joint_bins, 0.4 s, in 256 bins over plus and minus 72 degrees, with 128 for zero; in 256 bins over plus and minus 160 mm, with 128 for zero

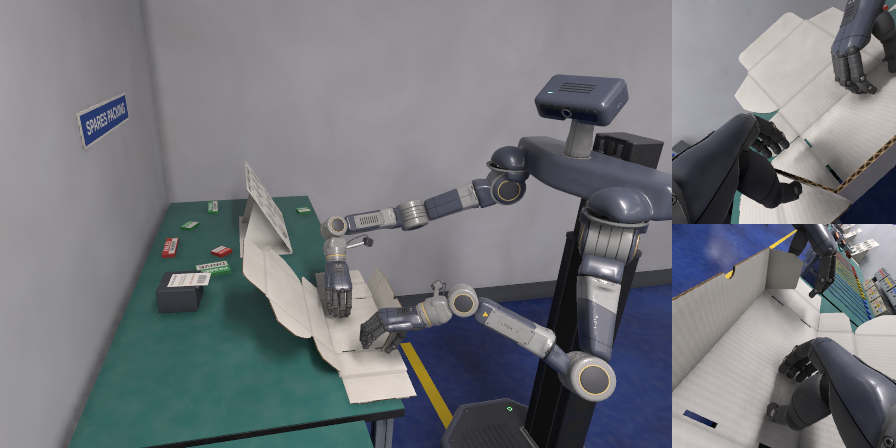R joints 19 68 -61 41 89 -79 -74, 610 -106 837, 0 -1 -100, 6 100 -1, 43, tips 15 18 125, 21 75 125, 4 76 125, -12 77 122, -27 79 109. L joints 46 31 -69 102 12 -52 19, 573 112 869, 39 -11 -91, -88 25 -41, 46, tips 15 -15 125, 21 -76 126, 4 -76 125, -12 -77 122, -28 -80 110. Torso joints 532. Base. Camera 863 977 1552, -19 -91 -38, -98 20 1

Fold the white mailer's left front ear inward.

128 128 128 129 128 128 128 127 128 128 128 128 129 129 128 128 128 128 128 128 128 128 128 94 148 140 113 132 105 146 114 129 127 129 128 128 128 128 128 128 128 128 128 128 128 128 128 128 128 128
